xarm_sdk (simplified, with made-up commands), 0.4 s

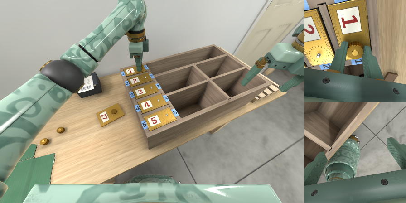R 427 -373 237, 0 1 -100, -21 -98 -1, 110. L 600 60 182, -1 0 -100, 100 -2 -1, 27. Base. Head 0 54. Camera 172 0 499, 58 0 -81, 0 -100 0
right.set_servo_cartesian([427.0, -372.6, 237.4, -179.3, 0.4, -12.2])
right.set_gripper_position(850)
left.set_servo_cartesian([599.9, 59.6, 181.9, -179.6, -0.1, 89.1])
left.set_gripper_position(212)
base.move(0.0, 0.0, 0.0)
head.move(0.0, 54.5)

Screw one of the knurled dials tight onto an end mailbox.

right.set_servo_cartesian([426.8, -372.7, 237.4, -179.3, 0.4, -12.2])
left.set_servo_cartesian([598.5, 58.6, 181.2, -179.5, 0.4, 89.1])
left.set_gripper_position(359)
